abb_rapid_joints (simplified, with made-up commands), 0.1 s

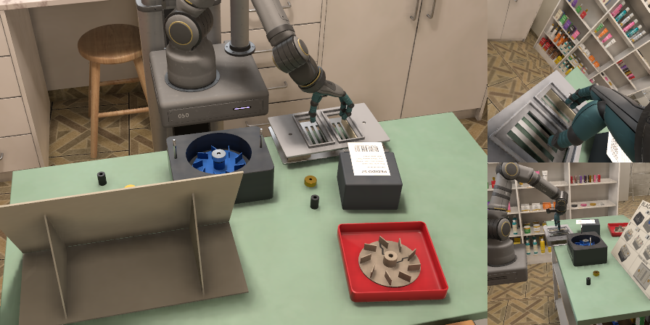R joints -58 19 -34 112 61 52 -104, 375 280 852, 0 0 -100, -2 100 0, 62, tips 13 2 105, 20 76 106, 5 77 105. Torso joints 444. Base. Camera 1562 -182 1748, -75 16 -64, 21 98 0
MoveAbsJ [-57.9,19.4,-33.7,111.8,60.9,51.6,-104.0], v10, fine, tool0;
g_MoveTo 62.3;
Set_thumb [12.7,1.7,104.5];
Set_index [20.1,76.3,105.5];
Set_middle [5.0,76.8,105.0];
Set_torso [443.6];
Set_base [0.0,0.0,0.0];

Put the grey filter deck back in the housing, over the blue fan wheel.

MoveAbsJ [-57.7,19.8,-33.5,111.8,61.4,51.4,-104.4], v20, fine, tool0;
Set_thumb [11.9,1.8,104.5];
Set_index [20.1,76.5,105.5];
Set_middle [5.2,76.6,105.0];
Set_base [0.0,-0.1,0.0];
